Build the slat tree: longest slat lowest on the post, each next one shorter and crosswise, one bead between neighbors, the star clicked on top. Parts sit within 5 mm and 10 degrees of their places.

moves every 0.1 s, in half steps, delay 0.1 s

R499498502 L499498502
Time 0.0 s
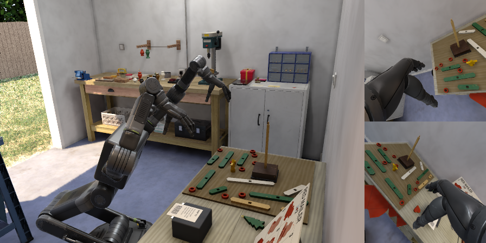C519 R490607525500600500599500487096t515488623i521606624m504606625r487607622l472604602e438614481 L543600622500600500401500512096t515512623i521394624m504394625r487393622l472396602e484602674

R497494503 L497494503
R494486501e498490500 L494486501e505498495
R492474502500500498500e496480501 L492474502500500498500e507490494
R491466504e494470501 L490464502e502480493
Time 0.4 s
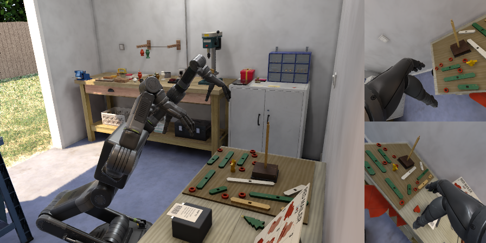C519 R490606525500600500599500487096t515488623i521606624m504606625r487607622l472604602e438614481 L543598622500600500401500512096t515512623i521394624m504394625r487393622l472396602e484602673

R493462504500500498500e496466501 L493460504e500472492
R497454503e497458503 L497456503e498464490
R499446502e495450503 L496446501500500498500e493456487
R496442501e496448507 L496442501e489454482
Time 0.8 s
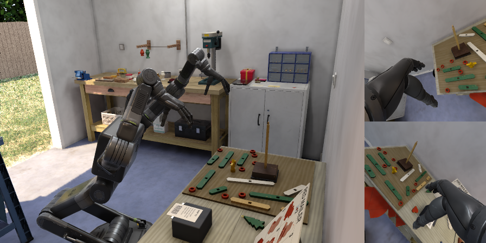C519 R489597526501600500599499487096t515488623i521606624m504606625r487607622l472604602e437606481 L541589622501600500401501512096t515512623i521394624m504394625r487393622l472396602e483596672

R496440501e496450509 L499442502e488452476
R499448502e496454507 L499450502e489456480
R500458502e493458504 L499458502e489460490
R500458502e490458502 L499458502e489460490
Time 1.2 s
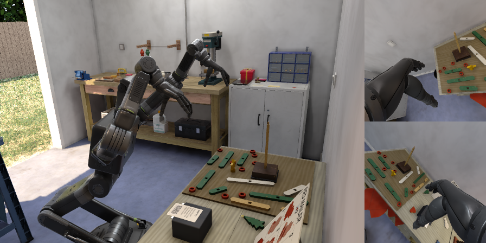C519 R488585525501600500599499488096t515488623i521606624m504606625r487607622l472604602e435595483 L541578622501600500401501512096t515512623i521394624m504394625r487393622l472396602e481586668

R499456502e491456504 L499454502e488456486
R497456503e490456502 L499456502e489458488
R499456502e491456504 L499456502e489456488
R500452502e491454504 L499454502e486454485
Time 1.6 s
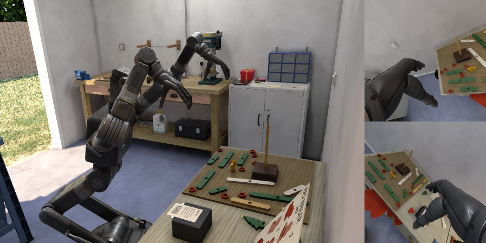C519 R489576525501600500599499488096t515488623i521606624m504606625r487607622l472604602e433584484 L541568622501600500401501512096t515512623i521394624m504394625r487393622l472396602e477574665

R500456502e493456506 L499456502e488456485
R499458502e493460504 L500460502e488460486
R499460502e495462503 L500462502e490460486
R499458502e495460503 L500460502e488460486
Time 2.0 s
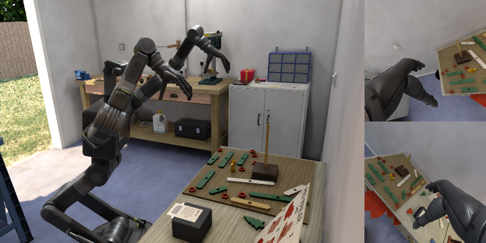C519 R489568525501600500599499488096t515488623i521606624m504606625r487607622l472604602e431577485 L541560622501600500401501512096t515512623i521394624m504394625r487393622l472396602e475568663

R499458502e493458504 L499458502e488458486
R499460502e495460503 L499460502500500500500e490460486
R500458502e495460505 L499458502e490458484
R500456502e495458505 L500458502e488456486
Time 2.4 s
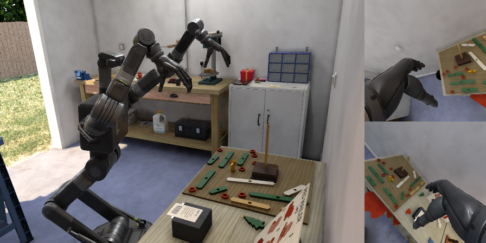C519 R489560525501600500599499487096t515488623i521606624m504606625r487607622l472604602e430569486 L542552622501600500401501512096t515512623i521394624m504394625r487393622l472396602e473559660

R500456502e495458505 L500458502e488456485
R499458504e497458505 L499458502500500500500e489456482
R499458504e497458505 L499458502e490456484
R499458502500500500500e497458505 L499460504e490456486
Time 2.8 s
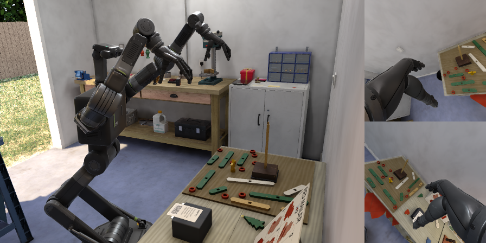C519 R490550525501600500599499488096t515488623i521606624m504606625r487607622l472604602e429557487 L542542622501600500401501512096t515512623i521394624m504394625r487393622l472396602e470547656

R500462502e499464502 L499464502500500500500e493462487
R500462502e499462502 L500464502e492460486
R499458502e499460502 L500460502e490456486
R499458502e501462504 L499460502500500500500e490456486
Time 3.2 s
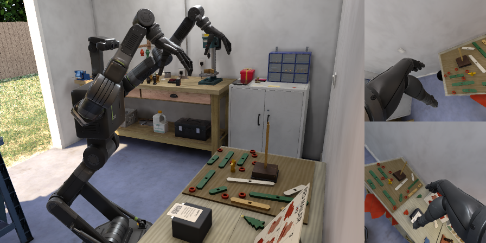C519 R490543525501600500599499488096t515488623i521606624m504606625r487607622l472604602e428552487 L542536621500600500401500512096t515512623i521394624m504394625r487393622l472396602e468541654

R499458502500500500500e501462504 L499460504e492458484
R499460502e501462504 L499460504e492458486
R501466504e502466501 L499466502e499466494
R501472504e501470498 L499472502e508476506
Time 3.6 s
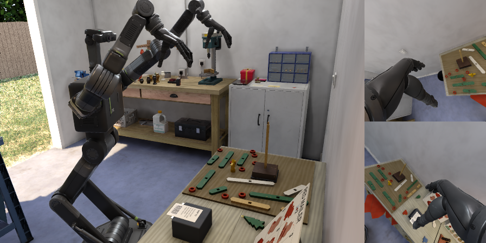C519 R490535525500600500599500488096t515488623i521606624m504606625r487607622l472604602e428544488 L543528622500600500401500512096t515512623i521394624m504394625r487393622l472396602e466532651

R499480504e501478498 L499480504e510486506
R499488502e502490500 L499490504e506494500
Le503498495
L496498501500500500500
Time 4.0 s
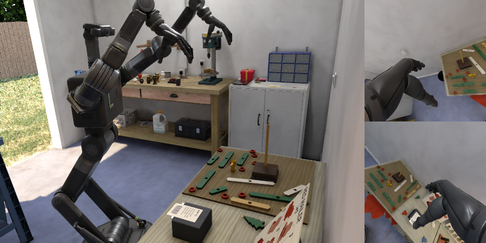C519 R491532525500600500599500488096t515488623i521606624m504606625r487607622l472604602e428539488 L543525622500600500401500512096t515512623i521394624m504394625r487393622l472396602e468529652

hold
hold
hold
B502498497
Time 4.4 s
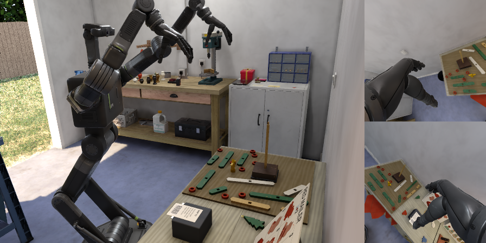C519 R491532525500600500599500488096t515488623i521606624m504606625r487607622l472604602e428539488 L543525621500600500401500512096t515512623i521394624m504394625r487393622l472396602e468529652

B505494489
R498498501 B511488477
R501500496501500502500 B517482465
R502502491 B522476454
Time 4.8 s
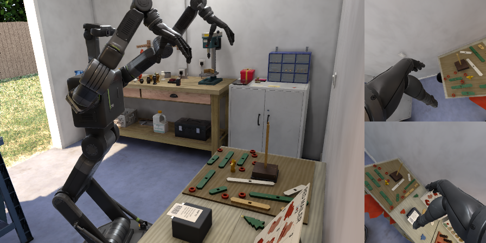C519 R489532519501600500599499483096t515488623i521606624m504606625r487607622l472604602e427539484 L546525613500600499401500517096t515512623i521394624m504394625r487393622l472396602e471529647

B526470444
L500498494 B530466436
R496498495 B533462430
B535459424
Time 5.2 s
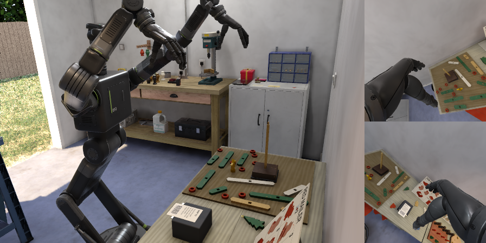C519 R483533488499600500594501467096t515488623i521606624m504606625r487607622l472604602e416539467 L555525571500600500406500533096t515512623i521394624m504394625r487393622l472396602e485529620

B535457421
B536456418
B536456419
B537457420
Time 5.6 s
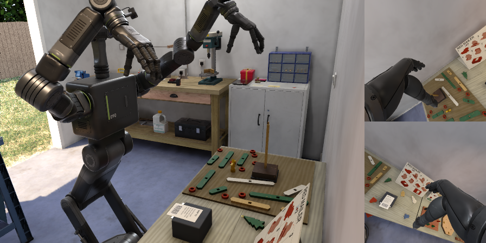C519 R465532449500600500584501446096t515488623i521606624m504606625r487607622l472604602e396539444 L554525513500600500416500554096t515512623i521394624m504394625r487393622l472396602e498529579

B535459424
B533462429
B529465436
B525470445
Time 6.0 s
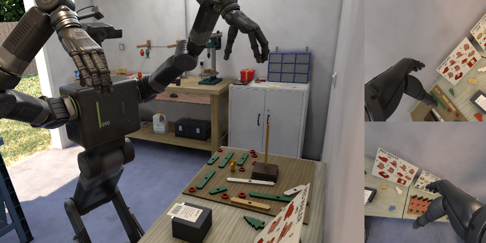C519 R441533416500600501570501429096t515488623i521606624m504606625r487607622l472604602e372539427 L542525459500600500430500571096t515512623i521394624m504394625r487393622l472396602e501529535

B521476454
B517482464
B512487475
B506493487
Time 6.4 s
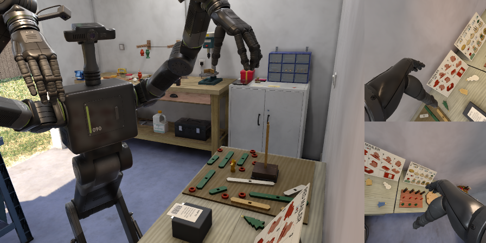C519 R423532401500600500561500421096t515488623i521606624m504606625r487607622l472604602e355539420 L528525431500600500439500579096t515512623i521394624m504394625r487393622l472396602e499529509

hold
hold
hold
hold
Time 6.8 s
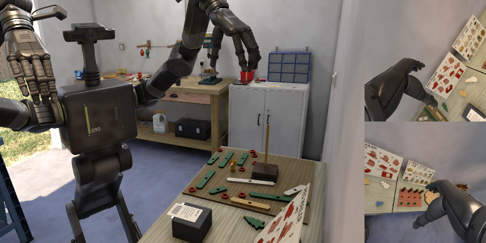C519 R422532401500600500560500420096t515488623i521606624m504606625r487607622l472604602e352539419 L528525430500600500440500580096t515512623i521394624m504394625r487393622l472396602e498529504

hold
hold
hold
hold
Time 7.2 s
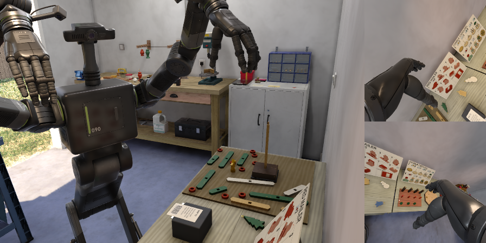C519 R421533399500600501560501420096t515488623i521606624m504606625r487607622l472604602e352539419 L527525428500600500440500580096t515512623i521394624m504394625r487393622l472396602e497529504

hold
hold
E502501
E516507
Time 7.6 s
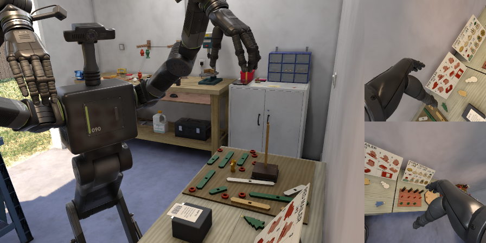C519 R422532400500600500560500420096t515488623i521606624m504606625r487607622l472604602e352539419 L527525429500600500440500580096t515512623i521394624m504394625r487393622l472396602e497529504

E542518
E575532
E606545
E633556
